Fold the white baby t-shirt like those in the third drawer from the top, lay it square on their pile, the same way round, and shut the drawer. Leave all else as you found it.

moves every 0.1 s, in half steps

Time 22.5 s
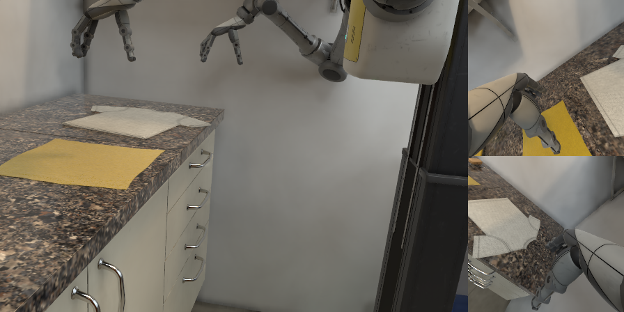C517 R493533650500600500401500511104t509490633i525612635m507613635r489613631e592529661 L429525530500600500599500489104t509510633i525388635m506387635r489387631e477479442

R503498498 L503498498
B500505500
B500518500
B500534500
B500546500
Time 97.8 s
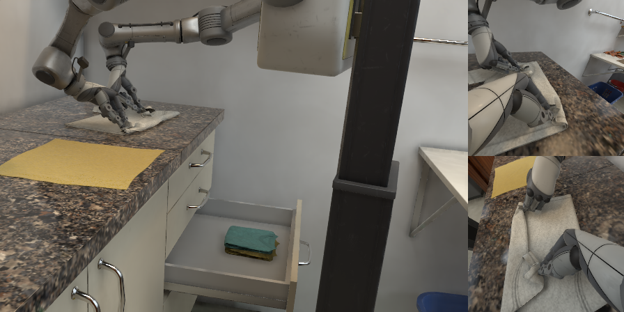C517 R430574619571570501452550428000t517542636i518555636m507549569r489546561e489506626 L430575569561576478467500406000t517458634i518442635m507451569r489454561e437485512

Rt499490498i498517501m500498508r500497507 Lt498511500i499488500m500502508r500503507
Rt498486498i498521501m500499510r500499507 Lt498515500i499484500m500501505r500502508
Rt498485499i498521500m500500507r500499506 Li499486500m500500503r500501506
Rt499492500i499509499m500500502r500500504 Lm500500502r500500504
Rm500500501
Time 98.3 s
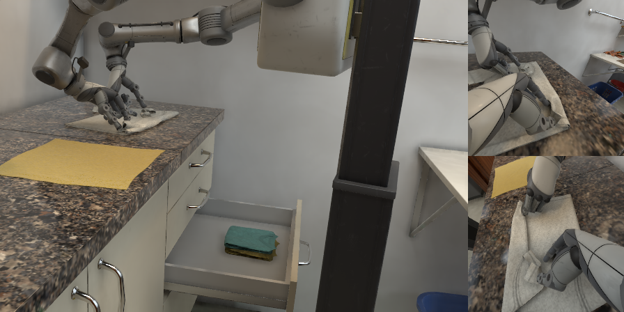C517 R430574619571570501452550428017t515527634i517574636m507547579r489543570e489506626 L430575569561576478467500406016t515472634i517427635m507453576r489457571e437485512

Ri499501499 Lm500500502
Lm500500502
Lm500500502
Ri500502500 Lm500500502
Lt500497500i500502500
L503498497t500493499i500506499m500499499r500500497
R499496499501500504500i499501501 L500498497501500501500t501492499i501507499m500500496
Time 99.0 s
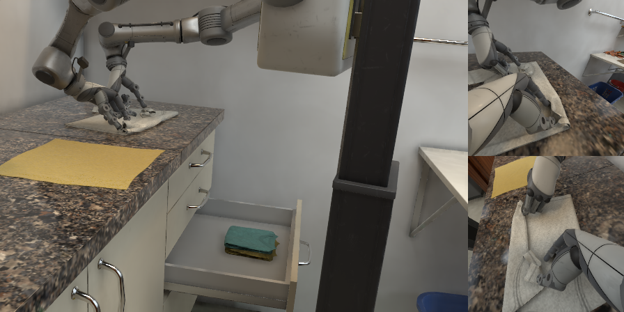C517 R430574619571570501452550428018t515527634i517575635m507547580r489544571e489506626 L429575569561576478467500406012t515469634i517429635m507453578r489457570e437485512

R493496501501500507500 L496496499501500504500t500495499i500504499r500500497
R487494501504500510500 L489494500503500508500i500501500m500500497r500500497
R483494503506500514500 L486494503504500513500t499506501i499495501m500500502r500500503
R479494507507500518500 L482494504506500517500t499507501i499494501
R479492507507500521500 L482492504506500517500
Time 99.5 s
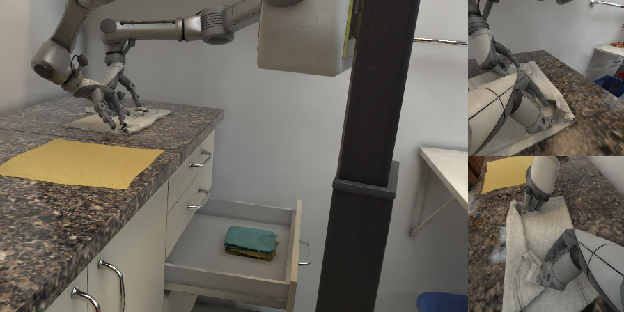C517 R425574621562579504446547430018t515527634i516575636m507547580r489544571e490505628 L425575571552583481467499406014t515471634i517427635m507453577r489457571e436482512

R477490506507502521500e507490510 L482490504506500517500m499500502
R479490504509502520500 L482488504506500517500m499500502
R480488506509500520500i500499500 L482486504509500517500m500500502
R483486506507500521500 L483484503509500517500
R482482504507500521500 L483480503506500517500
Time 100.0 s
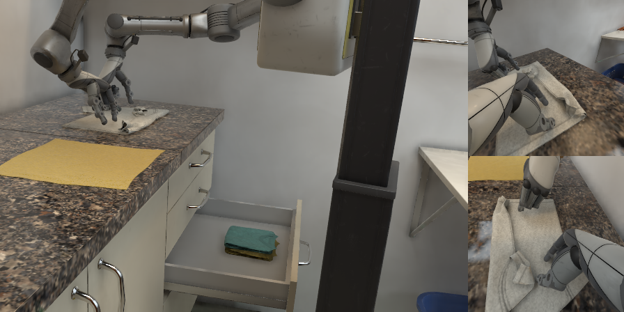C517 R418571624546588510437540434018t515527634i516575636m507547580r489544571e495503633 L419572573539591486467500406017t515472634i516426635m507453580r489457571e435473512

R482478504509500520500 L486478503506500517500
R482474504509500520500 L486476503506500517500
R483472503506500520500 L483474503506500517500
R484472504507500521500 L484472501506500517500
R486472503507500518500 L487472501507500516500
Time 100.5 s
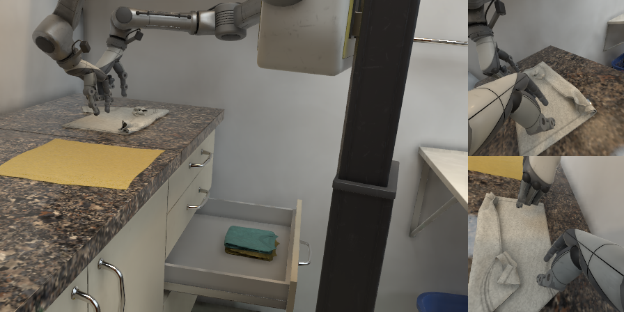C517 R412565626529594516430532436018t515527634i516575636m507547580r489544571e500502637 L413566575524596490467499406017t515472634i516426635m507453580r489457571e435462512

R489474503506500517500 L490474501506500514500
R490476501506500514500 L492478500506500511500
R494484500504500510500 L494482500503500508500
R499490499 L497490500501500504500
R500494497500500503500
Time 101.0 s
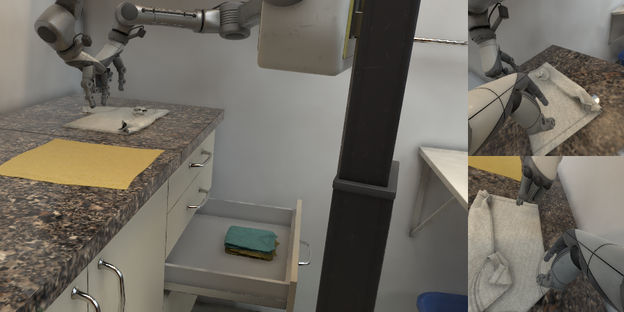C517 R410561627521596519428528437018t515527634i516575636m507547580r489544571e503501639 L411562576517598493467499406017t515472634i516426635m507453580r489457571e436455512

L503498497
hold
hold
R504498496500498500500t500503500i500495500
R507498496499496501500i500496499
R511498497497492506500t500508498i501491498m500500499r500500499
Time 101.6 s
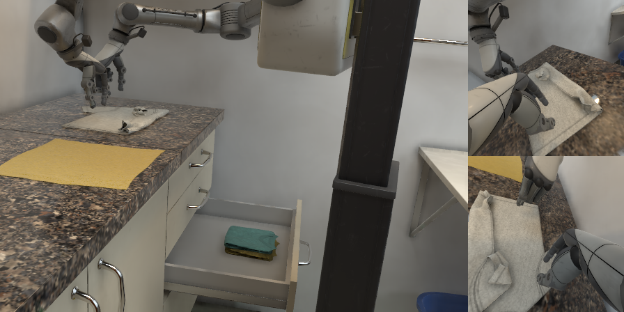C517 R410561626519596519428527436014t515529634i516572636m507547580r489544571e504501640 L411562576517598493467499406017t515472634i516426635m507453580r489457571e436455512

R517498497497488508500t500502500i500498500m500500501r500499500
R524500496496486510500t500503499i500497499m500501500r500499500
R527500493494484509500t500507498i501492498m500500498r500500498
R531502491494484509500t500500501i500501500m499500500r500501500
R532502490494484511500t499502500i500498500
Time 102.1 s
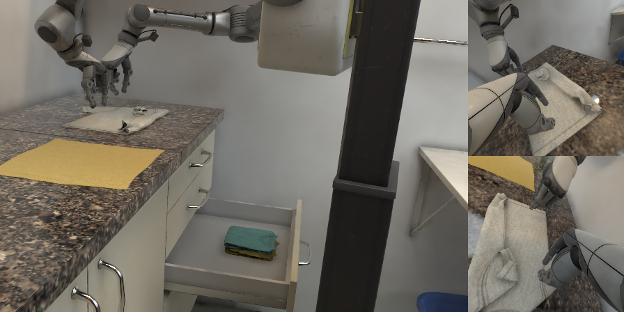C517 R415562626509598517435518426003t516536633i517564634m507547578r489543570e512503644 L411562576517598493467499406017t515472634i516426635m507453580r489457571e436455512

R535502490494484511500t499496502i499505502m500500502r500500502
R538504490493482510500
R538504490493482510500
R540506489494484509500t500499500i500501500
R541506487494484509500
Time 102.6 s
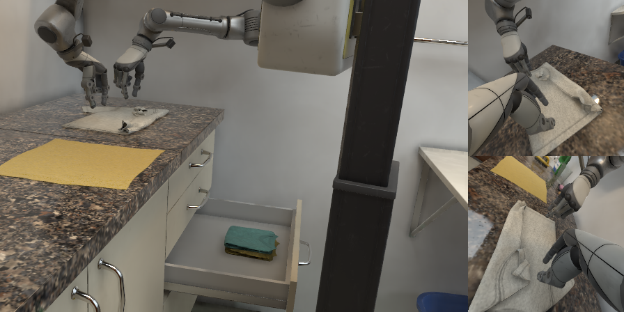C517 R424564623497599512446508416010t515532635i516569636m507547580r489543572e524505648 L411562576517598493467499406017t515472634i516426635m507453580r489457571e436455512

R542508489494484511500
R544508487494484511500
R545508486494486509500e537500508
R551512483496490504500
R552516481
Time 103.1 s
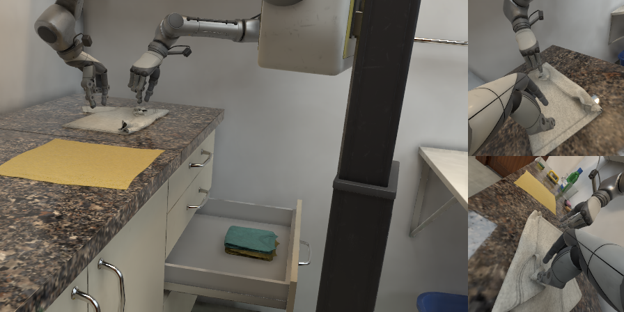C517 R436566620487599506458500409010t515532634i517569635m507547580r489543572e536506651 L411562576517598493467499406017t515472634i516426635m507453580r489457571e436455512

R541522484
R525524489
R510522493
R503516494
R500508497
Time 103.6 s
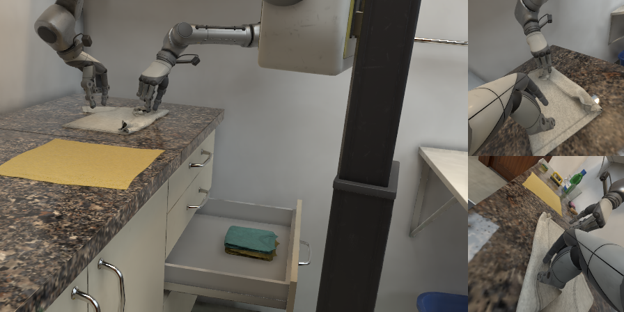C517 R442572618487599506458500409010t515532634i517569635m507547580r489543572e541508651 L411562576517598493467499406017t515472634i516426635m507453580r489457571e436455512

R497502497
R490498499
R484496499
R482498499
R479500499
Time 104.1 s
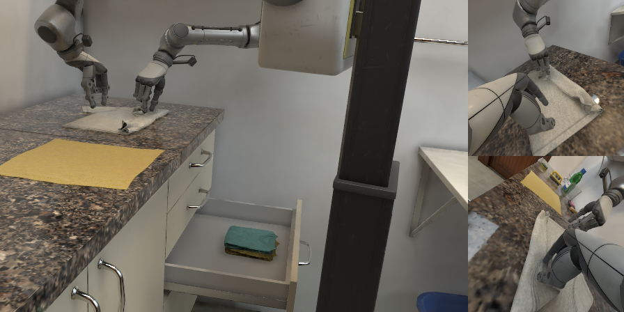C517 R439573618488599506458500409010t515532634i517569635m507547580r489543572e538509650 L411562576517598493467499406017t515472634i516426635m507453580r489457571e436455512

R477498497
R477498497
R479498499
R477498497
R477498497
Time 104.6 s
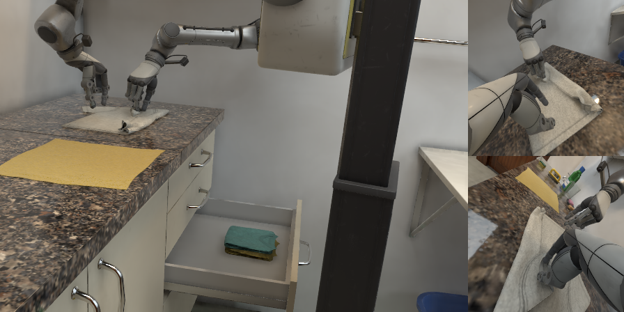C517 R432573618488599505458500409010t515532634i517569635m507547580r489543572e532511648 L411562576517598493467499406017t515472634i516426635m507453580r489457571e436455512

R477500497
R477498494
R477498494
R479500493
R479500493
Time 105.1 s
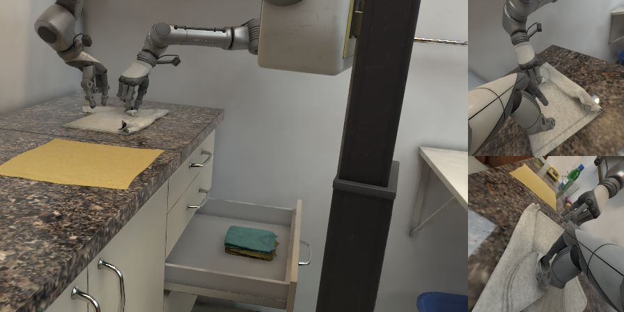C517 R426574618488599505458500409010t515532634i517569635m507547580r489543572e526512646 L411562576517598493467499406017t515472634i516426635m507453580r489457571e436455512

R477498494
R479498496
R477498494
R477498494
R477498494
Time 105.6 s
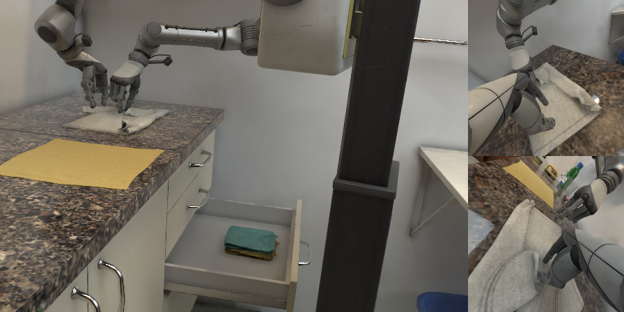C517 R419574617488599506458500409010t515532634i517569635m507547580r489543572e520513643 L411562576517598493467499406017t515472634i516426635m507453580r489457571e436455512

R477498494
R477496497
R479498496
R482496499
R483494500
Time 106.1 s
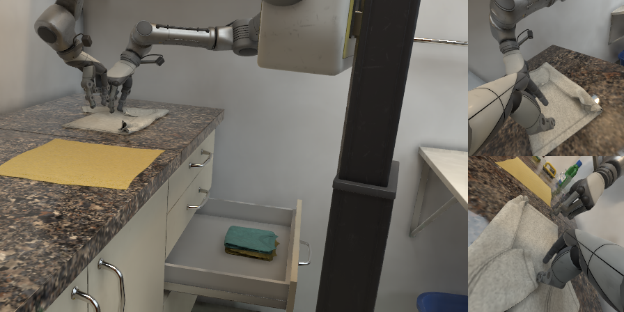C517 R413574617488599506458500409010t515532634i517569635m507547580r489543572e514513640 L411562576517598493467499406017t515472634i516426635m507453580r489457571e436455512

R483488500
R484484499
R486480500
R487476501
R489476503
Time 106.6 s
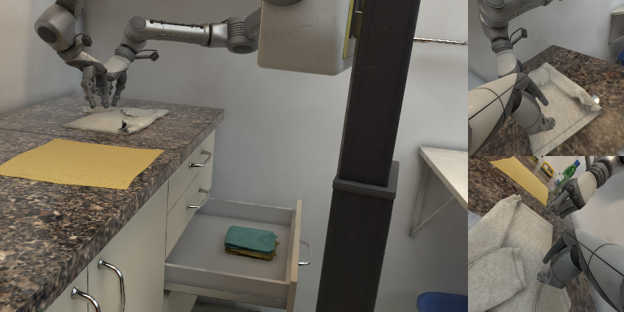C517 R409570617488599506458500409010t515532634i517569635m507547580r489543572e510511639 L411562576517598493467499406017t515472634i516426635m507453580r489457571e436455512

R493478501
R494482500
R496488499
R500494497
hold
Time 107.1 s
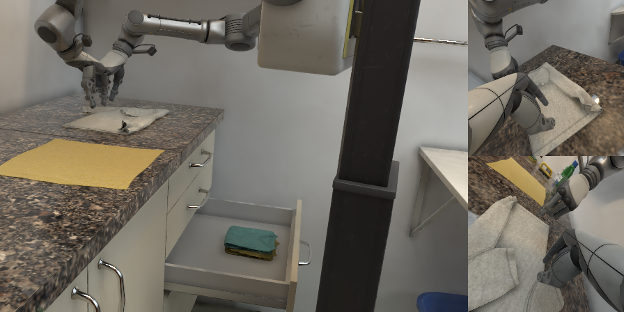C517 R407567618488599506458500409010t515532634i517569635m507547580r489543572e508509639 L411562576517598493467499406017t515472634i516426635m507453580r489457571e436455512

hold
hold
L504498496501500501500t501497500i500503500
L506498494501498504500t501496500i500504500
L510498493503498506500t501496500i500504500
L516498493503496508500t501496500i500504500
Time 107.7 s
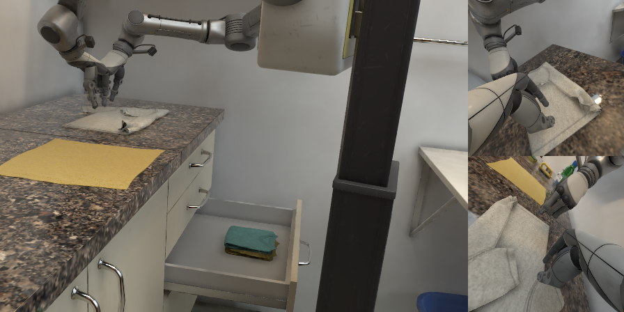C517 R407567618488599506458500409010t515532634i517569635m507547580r489543572e508509639 L412563575514599495468500405011t515469634i516429635m507453580r489457571e436453511

L521498493504496510500t500499500i500502500
L523498491504496513500t500493498i501508498m500500498r500500498
L524498490504494513500t500499500i500502500m499500500r500500499
L527500490504494513500t500497499i500504499
L527500490503496511500t499504501i499497501r500500501
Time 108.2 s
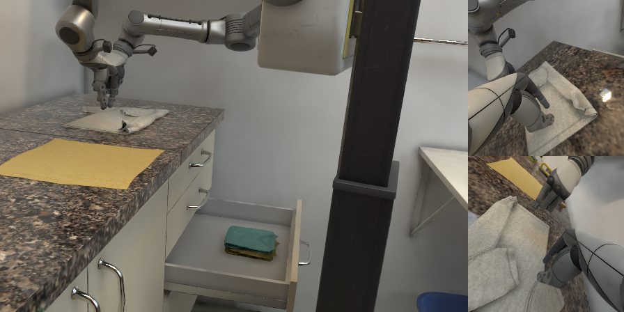C517 R407567618488599506458500409010t515532634i517569635m507547580r489543572e508509639 L418563574503600499473500404004t516465633i517434635m506454579r489457570e436445509

L528502489503496511500t499500500i500501500
L530502490504494513500t500494499i501506499m500499498r500500498
L530502490504496513500t500500501i500499500m500499501r500500501
L531502489504496513500r500500501
L532504490503496511500i499495501
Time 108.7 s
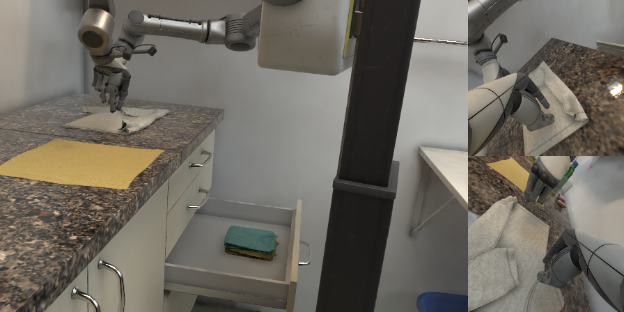C517 R407567618488599506458500409010t515532634i517569635m507547580r489543572e508509639 L425564572491600502477500403006t516465634i517434635m506452580r489457571e435440505

L532504490504496510500
L535504490503496508500t500501500
L538508490
L542512491501500501500
L537516491
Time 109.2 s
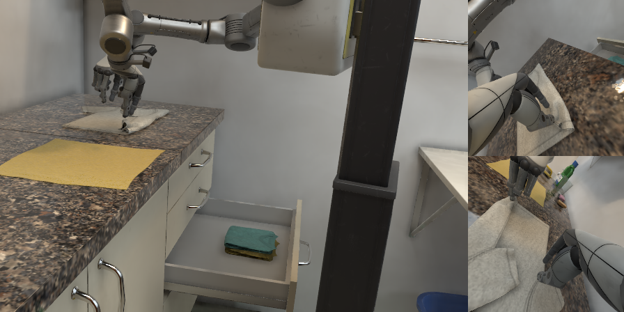C517 R407567618487599506458500409010t515532634i517569635m507547580r489543572e508509639 L434567571486599503479500402008t516466634i517433635m506452581r489457572e431442501

L527518490
L516522493
L508524494
L503520497
L501512496
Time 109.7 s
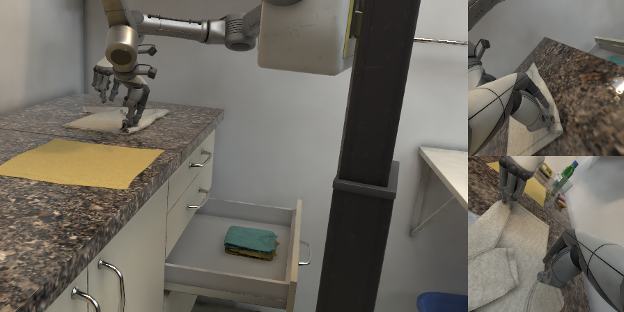C517 R407567618488599506458500409010t515532634i517569635m507547580r489543572e508509639 L437573570486599503479500402008t516466634i517433635m506452581r489457572e429449499

L500504497
L497500497
L492500497
L486500497
L483500497
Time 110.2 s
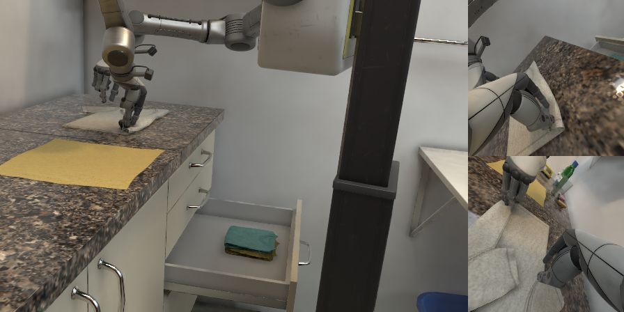C517 R407567618488599506458500409010t515532634i517569635m507547580r489543572e508509639 L435573570486599503479500402008t516466634i517433635m506452581r489457572e429450499

L482500496
L480500494
L480500494
L480500494
L482502493
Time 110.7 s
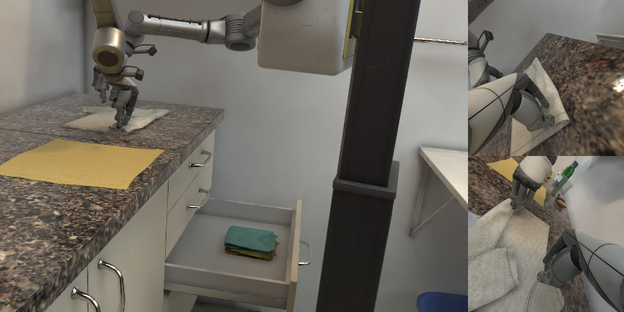C517 R407567618487599506458500409010t515532634i517569635m507547580r489543572e508509639 L429574569486599503479500402008t516466634i517433635m506452581r489457572e428450499

L482502493
L480500494
L479498496
L482498496
L480500497
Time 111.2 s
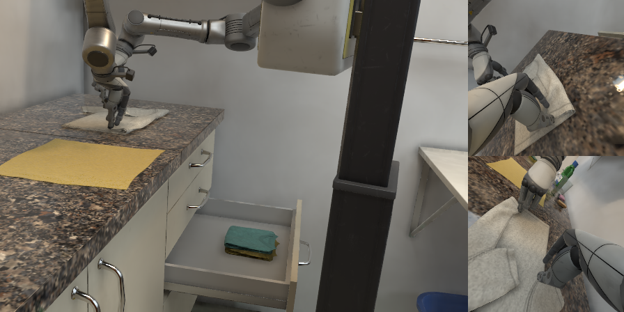C517 R407567618487599506458500409010t515532634i517569635m507547580r489543572e508509639 L424574568486599503479500402008t516466634i517433635m506452581r489457572e428450499

L480500497
L480498497
L482498499
L483496500
L484496499
